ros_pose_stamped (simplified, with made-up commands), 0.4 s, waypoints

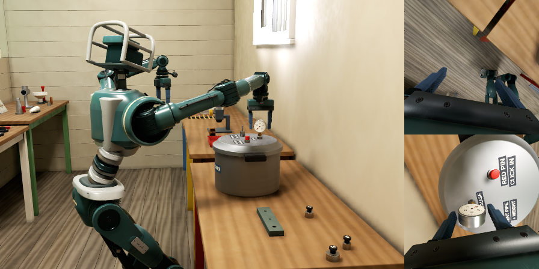R 604 -151 282, 0 0 -100, -89 45 0, 71. L 401 440 350, 0 0 -100, 0 -100 0, 110. Base. Camera -506 -1622 629, 47 86 -20, 87 -49 -1
right_pose: {position: {x: 0.6044, y: -0.1507, z: 0.2824}, orientation: {x: -0.525, y: 0.851, z: 0.000, w: 0.002}}
right_gripper: {position: 0.0706}
left_pose: {position: {x: 0.4009, y: 0.4400, z: 0.3505}, orientation: {x: 1.000, y: 0.000, z: 0.000, w: 0.000}}
left_gripper: {position: 0.1100}
base: {forward: 0.0000, left: 0.0000, turn_left: 0.000}

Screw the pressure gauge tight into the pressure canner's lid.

right_pose: {position: {x: 0.6029, y: -0.1505, z: 0.2823}, orientation: {x: -0.831, y: 0.557, z: -0.002, w: -0.001}}
left_pose: {position: {x: 0.4008, y: 0.4399, z: 0.3507}, orientation: {x: 1.000, y: 0.000, z: 0.000, w: 0.000}}
base: {forward: 0.0001, left: 0.0002, turn_left: 0.000}
